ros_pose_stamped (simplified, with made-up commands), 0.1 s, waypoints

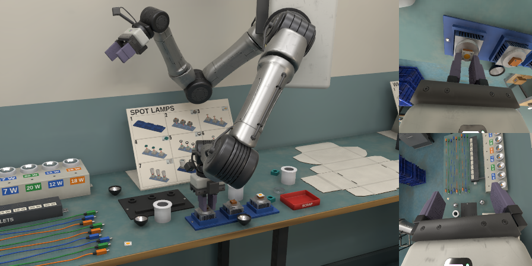R 555 8 493, 63 50 -60, 56 -82 -10, 94. L 251 164 66, 0 0 -100, -87 -49 0, 19. Base. Camera 168 1526 746, 8 -95 -31, -100 -8 1
right_pose: {position: {x: 0.5547, y: 0.0076, z: 0.4927}, orientation: {x: -0.862, y: -0.241, z: -0.412, w: 0.173}}
right_gripper: {position: 0.0940}
left_pose: {position: {x: 0.2508, y: 0.1640, z: 0.0657}, orientation: {x: -0.863, y: 0.506, z: 0.002, w: 0.000}}
left_gripper: {position: 0.0191}
base: {forward: 0.0000, left: 0.0000, turn_left: 0.000}

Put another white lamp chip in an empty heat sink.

right_pose: {position: {x: 0.5547, y: 0.0074, z: 0.4928}, orientation: {x: -0.862, y: -0.241, z: -0.412, w: 0.172}}
left_pose: {position: {x: 0.2507, y: 0.1640, z: 0.0649}, orientation: {x: -0.863, y: 0.506, z: 0.002, w: 0.001}}
left_gripper: {position: 0.0331}
base: {forward: 0.0005, left: 0.0002, turn_left: -0.001}
